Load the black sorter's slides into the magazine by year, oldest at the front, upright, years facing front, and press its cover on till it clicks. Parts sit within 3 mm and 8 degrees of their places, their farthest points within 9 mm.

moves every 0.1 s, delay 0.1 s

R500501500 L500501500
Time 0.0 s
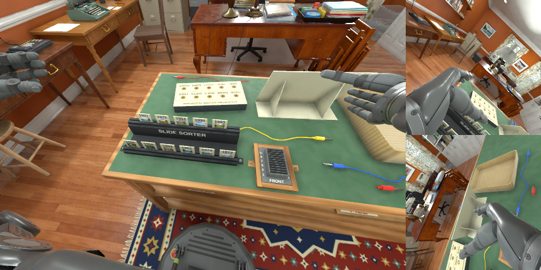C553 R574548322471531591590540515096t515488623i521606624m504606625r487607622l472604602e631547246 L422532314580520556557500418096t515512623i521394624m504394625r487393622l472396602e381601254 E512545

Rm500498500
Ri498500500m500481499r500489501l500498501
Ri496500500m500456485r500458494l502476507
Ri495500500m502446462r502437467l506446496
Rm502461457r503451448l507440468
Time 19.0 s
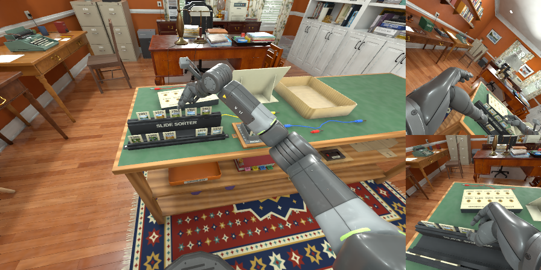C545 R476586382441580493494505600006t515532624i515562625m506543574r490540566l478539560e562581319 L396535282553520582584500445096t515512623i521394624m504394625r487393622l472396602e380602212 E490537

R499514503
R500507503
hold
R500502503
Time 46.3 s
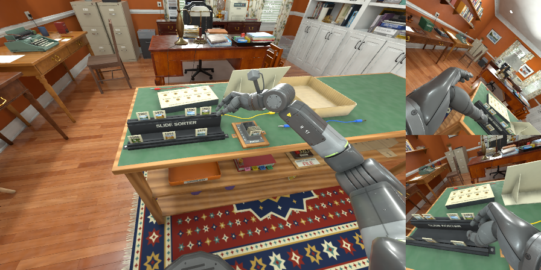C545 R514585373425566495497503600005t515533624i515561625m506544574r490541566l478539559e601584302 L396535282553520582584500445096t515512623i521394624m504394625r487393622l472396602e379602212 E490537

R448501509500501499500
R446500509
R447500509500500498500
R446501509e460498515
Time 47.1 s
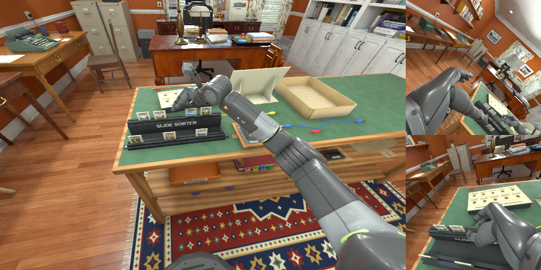C545 R470585378428569496497503600005t515533624i515561625m506543574r490541566l478539559e565583317 L396535282553520582584500445096t515512623i521394624m504394625r487393622l472396602e379602212 E490537

R480517505500500499500
R492518504
R498515503
hold
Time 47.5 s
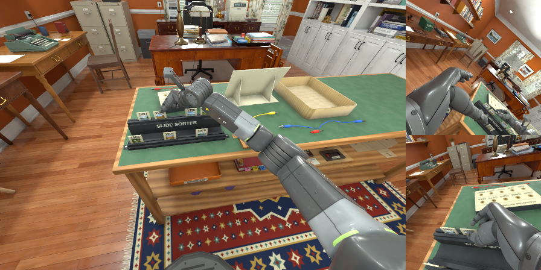C545 R459590379429570496497503600005t515533624i515561625m506543574r490541566l478539559e556583318 L396535282554520582584500445096t515512623i521394624m504394625r487393622l472396602e380602212 E490537

hold
R500502502
hold
Rt500501501i500497500
R500502503t500503500i500495500
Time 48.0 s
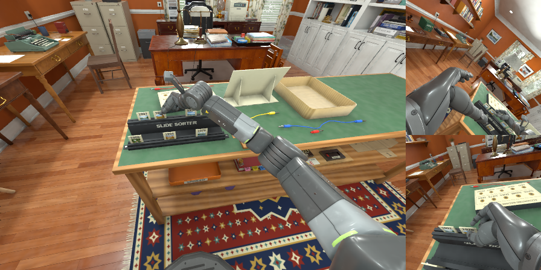C545 R459592379429570496497503600005t515533624i515561625m506543574r490541566l478539559e556584318 L396535282554520582584500445096t515512623i521394624m504394625r487393622l472396602e380602212 E490537

R500503503t500504500
Rt500505500i501495500
Ri501495500
Rt500504500i501495500
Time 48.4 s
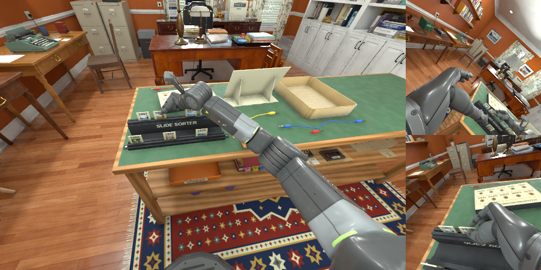C545 R459592380429570496497503600000t515536624i516556626m506543574r490541566l478539559e556584318 L396535282554520582584500445096t515512623i521394624m504394625r487393622l472396602e380602212 E490537

Rt500505500i500496500
Rt500502499
Rt501506497i501492497m500500498r500500498l501500499
R500501503t501508496i502490496m500500497r500500497l501500497
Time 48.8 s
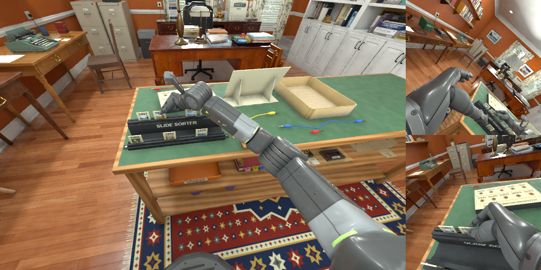C545 R459592380429570496497503600000t515539625i516554626m506543574r490541566l478539559e556584318 L396535282554520582584500445096t515512623i521394624m504394625r487393622l472396602e380602212 E490537

R500499503t501509497i501492497m500500497r500500497
R500491502i501492497m500500497r500500497l501500497
R501483500m500500497r500500497
R511482492m500500497r500500497l500500498
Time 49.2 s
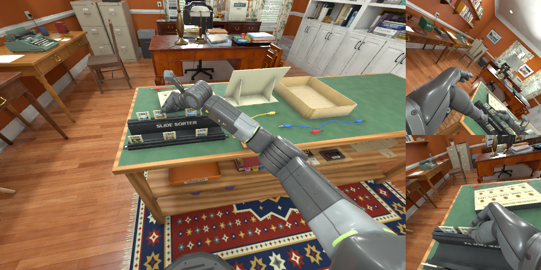C545 R459590379429570496497503600000t515539624i517552625m507543571r490540562l479539556e556583318 L396535282554520582584500445096t515512623i521394624m504394625r487393622l472396602e380602212 E490537

R524486484m500500497r500500497l500500498
R538495487e542508492
R549501495m500500497r500501497l500501498
R554505501
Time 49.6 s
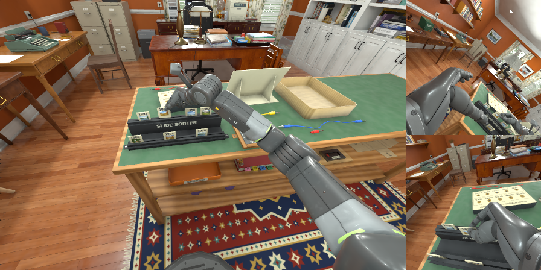C545 R468584374429570497498503600000t515539624i517552625m507543567r490540559l479539554e565583318 L396535282554520582584500445096t515512623i521394624m504394625r487393622l472396602e380602212 E490537

R555505503m500500497
R555505502m500501498r500501499l500501499
R554505502
R554504502
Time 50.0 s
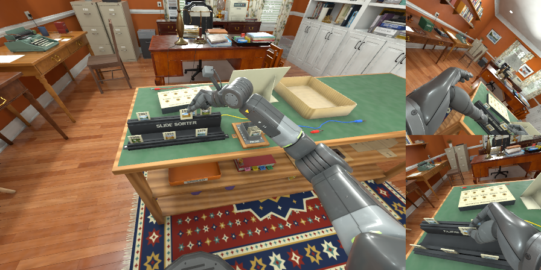C545 R491585374429570496498503600000t515539624i517552625m507544564r490541557l479540552e584585312 L396535282554520582584500445096t515512623i521394624m504394625r487393622l472396602e379602212 E490537

R554505503m500501499r499501499l500501499
R554505503
R555505503
R555504503
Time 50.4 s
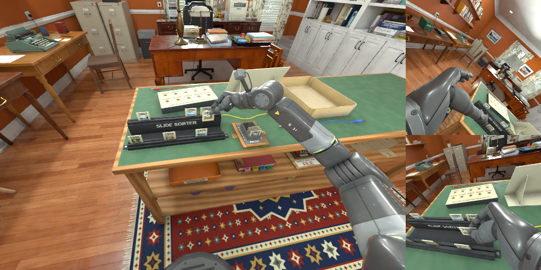C545 R513587374429570496498503600000t515539624i517552625m507545563r490542556l478542551e600584303 L396535282554520582584500445096t515512623i521394624m504394625r487393622l472396602e379602212 E490537

R556504503
R555505503e536490466
R554505503
R554505503
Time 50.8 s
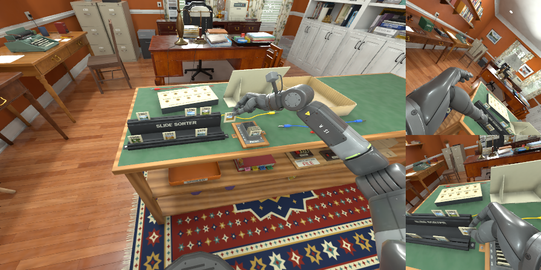C545 R536588374428570496497503600000t515539624i517552625m507545563r490543556l478542551e612581293 L396535282554520582584500445096t515512623i521394624m504394625r487393622l472396602e379602212 E490537

R552505503
R540510503
R526515503
R512516503
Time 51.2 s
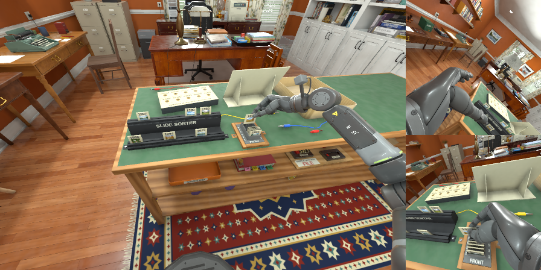C545 R556590374428570496497503600000t515539624i517552625m507545563r490543556l478542551e619578286 L396535282554520582584500445096t515512623i521394624m504394625r487393622l472396602e379602212 E490537

R504512503
R501508503
hold
hold
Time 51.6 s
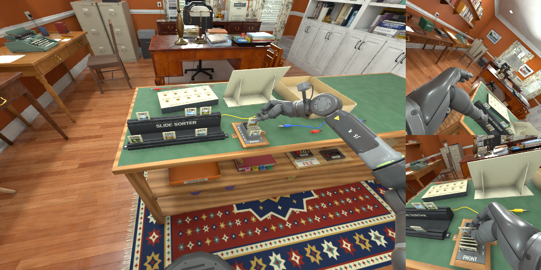C545 R559595374428570496497503600000t515539624i517552625m507545563r490543556l478542551e619579284 L396535282554520582584500445096t515512623i521394624m504394625r487393622l472396602e379602212 E490537

hold
R501502502
R501502501500501500500
R502502500
R502502500500502501500
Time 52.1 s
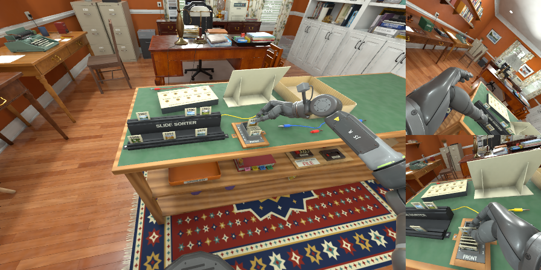C545 R559595374429570496498503600000t515539624i517552625m507545563r490543556l478542551e620579284 L396535282553520582584500445096t515512623i521394624m504394625r487393622l472396602e379602212 E490537

R502503501
R501505501
R501506502
R501507503
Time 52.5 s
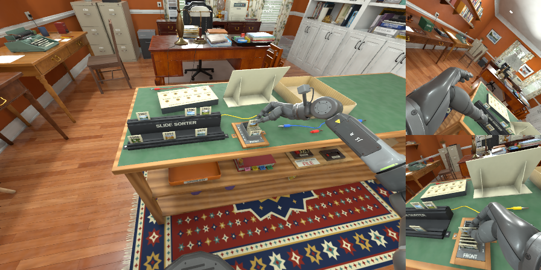C545 R559596373428569497499503600000t515539624i517552625m507545563r490543556l478542551e621579282 L396535282553520582584500445096t515512623i521394624m504394625r487393622l472396602e379602212 E490537

R501507503
R501506503
R501506503
R501506503
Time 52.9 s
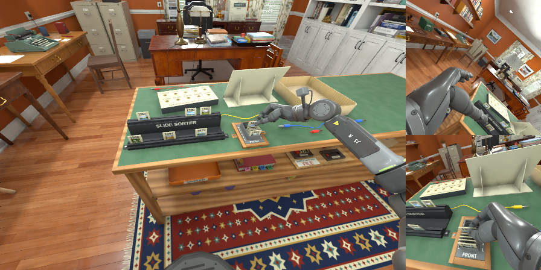C545 R560598373428569497499503600000t515539624i517552625m507545563r490543556l478542551e621580282 L396535282554520582584500445096t515512623i521394624m504394625r487393622l472396602e379602212 E490537

R501505503
R501503503
hold
hold
R501502502t501504499i501496499
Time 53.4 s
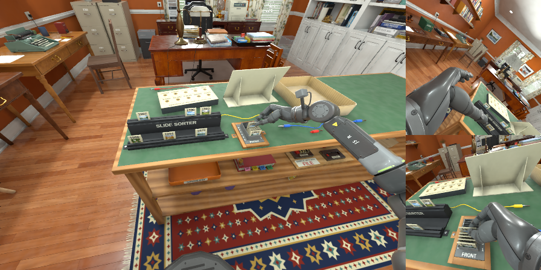C545 R560599373428569497499503600000t515539624i517552625m507545563r490543556l478542551e621580282 L396535282553520582584500445096t515512623i521394624m504394625r487393622l472396602e379602212 E490537

R501503503t501500500i500499500
Rt500499500i500501500
Rt500498500i500501500
R501500502t500498500i500502500
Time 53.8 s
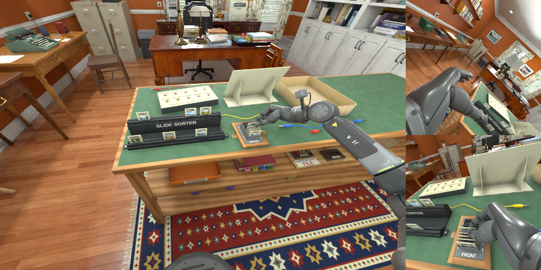C545 R560600373428569497499503600000t515537624i516553626m507545562r490543556l478542551e620580282 L396535282553520582584500445096t515512623i521394624m504394625r487393622l472396602e379602212 E490537

R500498502t500497500i500503500
R496494502t500495500i499507500m500499504r500500503l500499503
R489491502t500497500r500499504
R474493500500500501500m500499507r500498507l501498506
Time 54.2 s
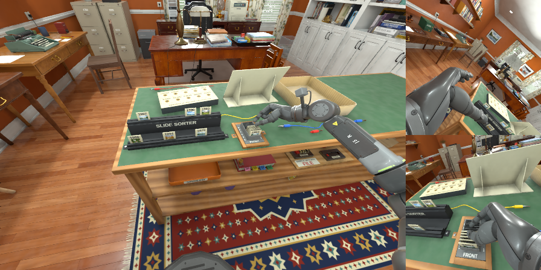C545 R558598373428569497499503600003t515533624i516558626m507545565r490542558l478541552e620580282 L396535282553520582584500445096t515512623i521394624m504394625r487393622l472396602e379602212 E490537

R461499498499500502500m500500505l501499503
R453503496499499503500m500501504r500500503l500500503
R450502496500500503500m500500502r500500502l500500502
R450503496500500503500m500500502r500500502
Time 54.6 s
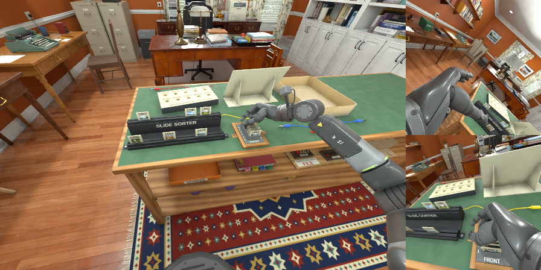C545 R542596371426567496498504600006t515532624i516561626m507545571r490541563l478540557e617582286 L396535282553520582584500445096t515512623i521394624m504394625r487393622l472396602e379602212 E490537

R451502497500500503500
R451503497499500503500m500500502r500500502l501500501
R451503497499500503500
R453503497500500503500
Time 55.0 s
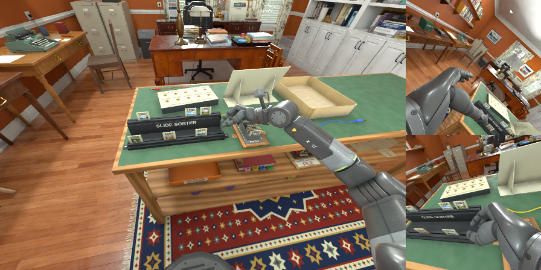C545 R520597368424564495498505600005t515532624i516561626m507544573r490541566l479540559e609587292 L396535282553520582584500445096t515512623i521394624m504394625r487393622l472396602e379602212 E490537

R457504497500500502500m499499501l500499501
R470511499500500502500
R484518501
R496519502
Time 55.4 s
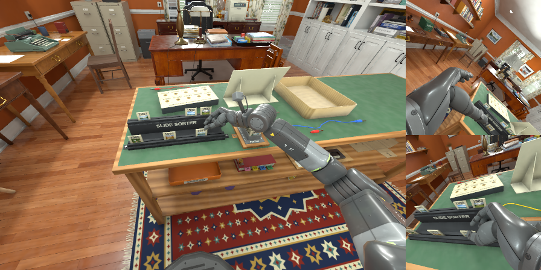C545 R505599366422562495497505600005t515532624i516561626m506543574r490541566l478539560e600593298 L396535282553520582584500445096t515512623i521394624m504394625r487393622l472396602e379602212 E490537

R500514502
R501508502
hold
hold
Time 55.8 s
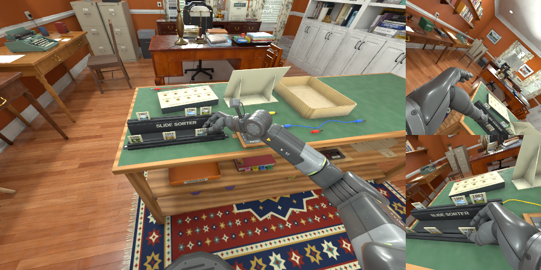C545 R504604366421562495498504600005t515532624i516561626m506543574r490541566l478539560e599595297 L396535282553520582584500445096t515512623i521394624m504394625r487393622l472396602e379602212 E490537

hold
hold
hold
hold
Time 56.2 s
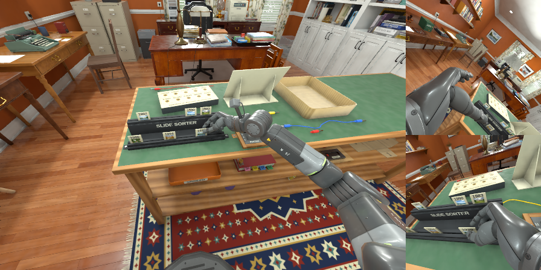C545 R504604366422562495498504600005t515532624i516561626m506543574r490541566l478539560e599595297 L396535282554520582584500445096t515512623i521394624m504394625r487393622l472396602e379602212 E490537

hold
Rt500504500i500495500
R500503502t500505500i501494500
Ri501493499
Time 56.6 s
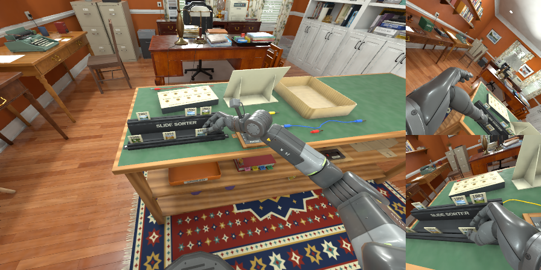C545 R504604366422562495498504600002t515534624i516559626m506543574r490541566l478539560e599595297 L396535282554520582584500445096t515512623i521394624m504394625r487393622l472396602e379602212 E490537

Rt500504500i501493499
R501502503t500504500
Rt500501500i500498500
Rt501504498i501496498m500500499r500500499l501500499
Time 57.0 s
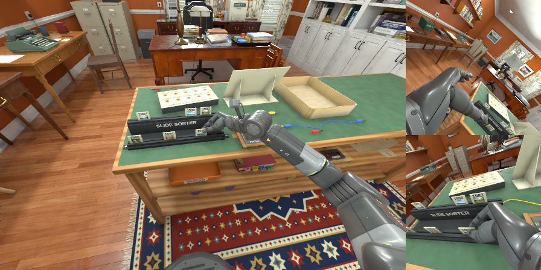C545 R504604366421562495497504600000t515538625i516553626m506543574r490541566l478539560e599595296 L396535282554520582584500445096t515512623i521394624m504394625r487393622l472396602e379602212 E490537

Rt501508497i502492497m501500497r500500497l501500497
R501501502
R501499502t501508497m500500497r500500497l501500497
R500491502i500492497m500500497r500500497l501501497
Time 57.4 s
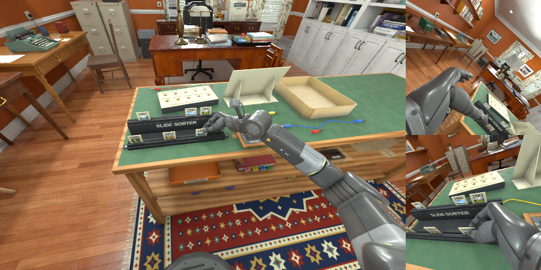C545 R504604366422562495498504600000t515538624i518552625m507543572r490540564l479539557e599595296 L396535282554520582584500445096t515512623i521394624m504394625r487393622l472396602e379602212 E490537

R500482503m500500497r500500497
R502473503m500500497r500500497l500500498
R507471503t501508498m500500497r500501497l500500498
R521477506
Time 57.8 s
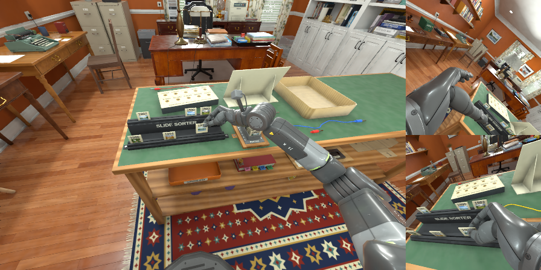C545 R505595366422562495498504600000t515538624i517552625m506543568r490540560l479539554e599592298 L396535282554520582584500445096t515512623i521394624m504394625r487393622l472396602e379602212 E490537

R536487509499499500500m500500497r500501497l500501498
R546496511
R550499511
R552501512m500501498r500501499l500501499
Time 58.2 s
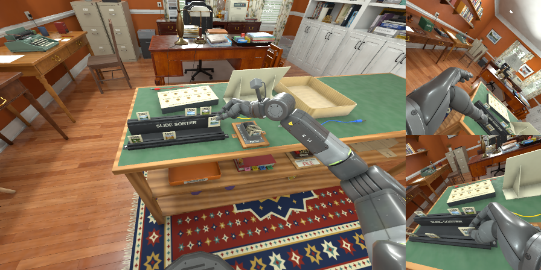C545 R520590369422562494497505600000t515539624i517552625m506543564r490541557l479540552e606587296 L396535282554520582584500445096t515512623i521394624m504394625r487393622l472396602e379602212 E490537

R552501512
R551502512
R551502512
R551502512
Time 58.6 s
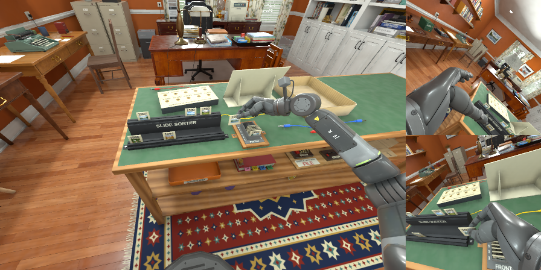C545 R541589373422562494497505600000t515539624i517552625m506544563r490542556l478541551e614582289 L396535282554520582584500445096t515512623i521394624m504394625r487393622l472396602e379602212 E490537

R549502512
R536508510
R522514507
R509516505
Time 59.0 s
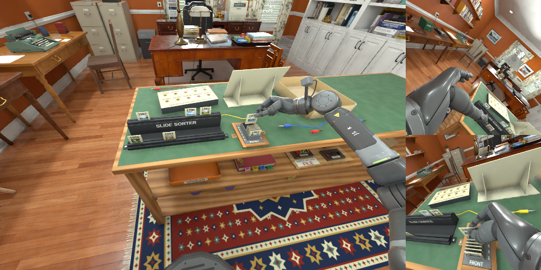C545 R558591376422562494496505600000t515539624i517552625m506544563r490542556l478541551e618580286 L396535282554520582584500445096t515512623i521394624m504394625r487393622l472396602e379602212 E490537

R503512503
R501508503500501500500
hold
R501502503
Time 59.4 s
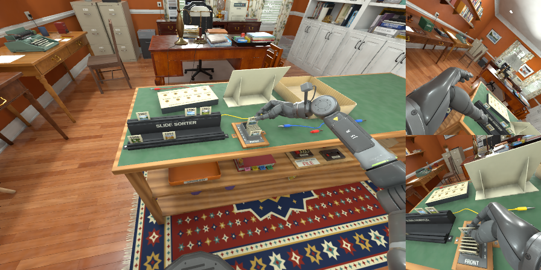C545 R559595376422562495497505600000t515539624i517552625m506544563r490542556l478541551e618582285 L396535282554520582584500445096t515512623i521394624m504394625r487393622l472396602e379602212 E490537

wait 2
R501502501
R501503500501500501500
R502503500501500502500
R502503500501500502500
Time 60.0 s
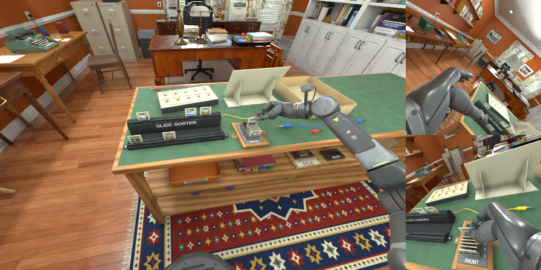C545 R559595376421562495497505600000t515539624i517552625m506544563r490542556l478541551e618582284 L396535282553520582584500445096t515512623i521394624m504394625r487393622l472396602e379602212 E490537

R501505501
R501507502
R501507503
R501507503
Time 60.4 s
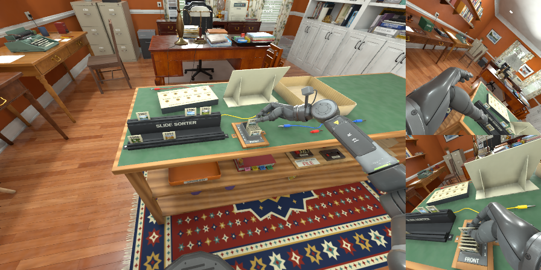C545 R560597375420560495497504600000t515539624i517552625m506544563r490542556l478541551e619583283 L396535282553520582584500445096t515512623i521394624m504394625r487393622l472396602e379602212 E490537

R501507503
R501508503
R501506503
hold
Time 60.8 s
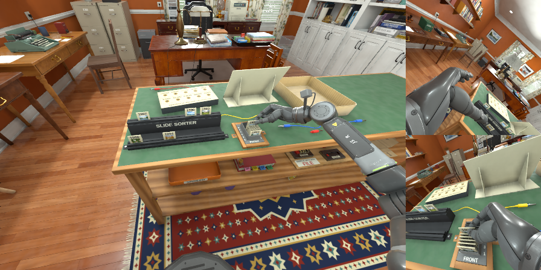C545 R560599375420560495497504600000t515539624i517552625m506544563r490542556l478541551e618584283 L396535282553520582584500445096t515512623i521394624m504394625r487393622l472396602e379602212 E490537

hold
hold
R501502503t500505498i501495498
R501503503t500501500i500499500
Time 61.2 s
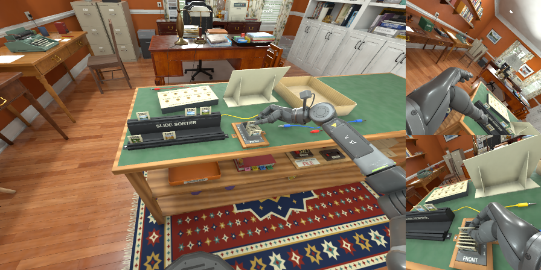C545 R560600375420560495497504600000t515539624i517552625m506544563r490542556l478541551e618584283 L396535282553520582584500445096t515512623i521394624m504394625r487393622l472396602e379602212 E490537

Rt500499500i500501500
Rt500499500i500501500
R501500503t500498500i500502500
R501498503t500498500i499503500
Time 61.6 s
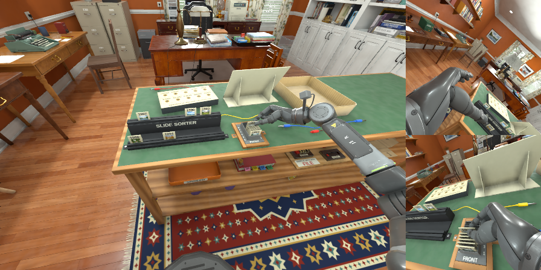C545 R560600375420560495497504600000t515537624i516554626m506544563r490542556l478541551e618584283 L396535282553520582584500445096t515512623i521394624m504394625r487393622l472396602e379602212 E490537

R501491503t500495500i499507500m500500502r500499502l500499501
R498483503t500497500m500497504l500498505
R485477505m500499507r500499506l500499504
R471475507m500500504r500499504
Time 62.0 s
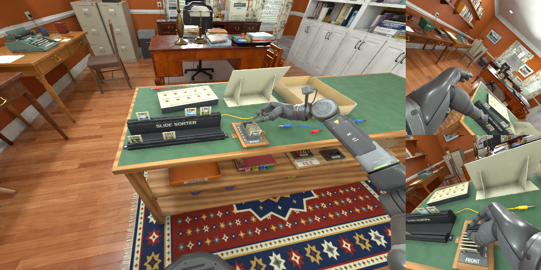C545 R559594375420560495497504600004t515533624i516560625m506543566r490541558l478540554e618582283 L396535282553520582584500445096t515512623i521394624m504394625r487393622l472396602e379602212 E490537

R459479509i500501500m500500503l501500502
R454485512m500500502r500500502
R451492515500500499500m500500502l500500502
R451497517m500500502r500500502l500500502
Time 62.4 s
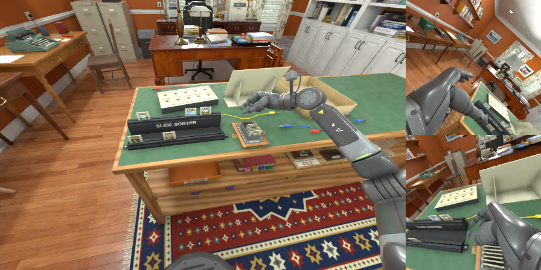C545 R541586378421560495497504600005t515533624i516561626m507543570r490540563l479540556e613582291 L396535282553520582584500445096t515512623i521394624m504394625r487393622l472396602e379602212 E490537

R451500519m500500502r500500502
R451501519499501500500m500500502r500500502l500500502
R453501518m500501502
R456502517
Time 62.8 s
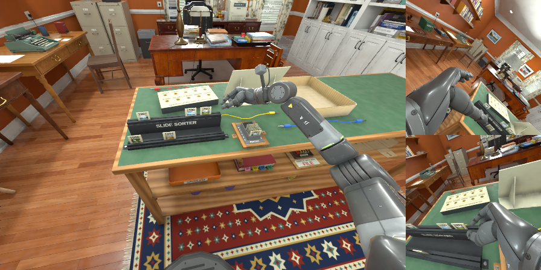C545 R520585385421561494497505600005t515533624i516561626m507543573r490540565l478540559e600583303 L396535282553520582584500445096t515512623i521394624m504394625r487393622l472396602e379602212 E490537

R469509513l501499501
R483517509
R495518505500500499500
R499513503
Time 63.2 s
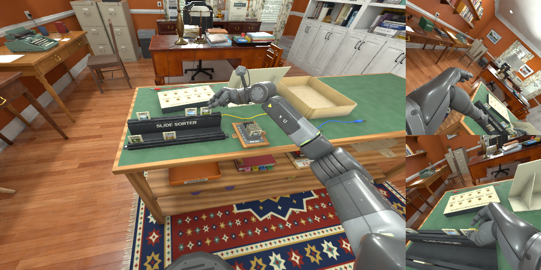C545 R509590388421562495497505600005t515533624i516561626m507544574r490540566l479539560e590585309 L396535282553520582584500445096t515512623i521394624m504394625r487393622l472396602e379602212 E490537

R501508503
hold
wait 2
R501502503t500505500i500495500
hold
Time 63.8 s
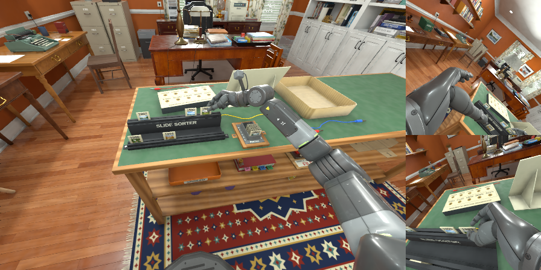C545 R509592388422562495497505600005t515533624i516561626m507544574r490540566l479539560e590586308 L396535282554520582584500445096t515512623i521394624m504394625r487393622l472396602e379602212 E490537

R501503503t500505500i500494500
Rt500504500i501494500
Rt500504500i501494500
Rt500505500
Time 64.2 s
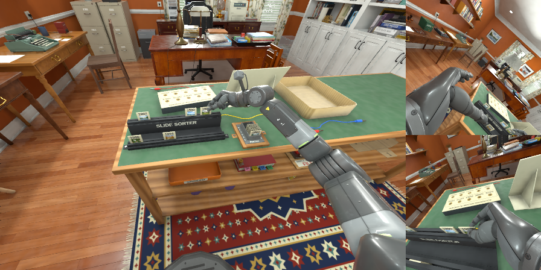C545 R509592388422562495497505600000t515538624i516555626m507544574r490540566l479539560e590586308 L396535282554520582584500445096t515512623i521394624m504394625r487393622l472396602e379602212 E490537

Rt501504498i501495498l500500499
Rt501509496i501492497m500500497r500500498l500500498
R501501503t501510496i501492497r500500497l501500497
R501498503i501494497m500500497
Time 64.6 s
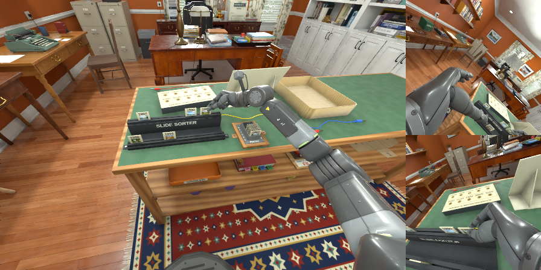C545 R509592388422562495497505600000t515538625i517551625m507544573r490540565l479539559e590586308 L396535282554520582584500445096t515512623i521394624m504394625r487393622l472396602e379602212 E490537

R501491503t501510497i501495498m500500497r500500497l501500497
R502484501m500500497r500500497
R510483493
R520486485t502510497m500500497r499500497l500500498
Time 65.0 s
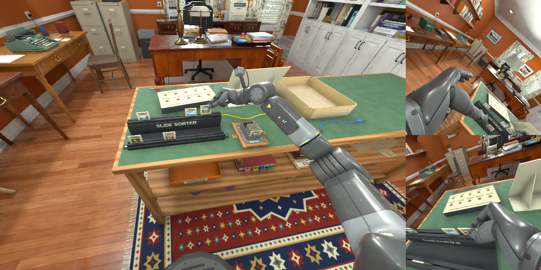C545 R509588388422562495497505600000t515537625i517550625m507544569r491540561l480539555e590584309 L396535282554520582584500445096t515512623i521394624m504394625r487393622l472396602e379602212 E490537

R535495486
R545503491m500500497r500501497l500501498
R551508495
R551508497m500501498l500501499
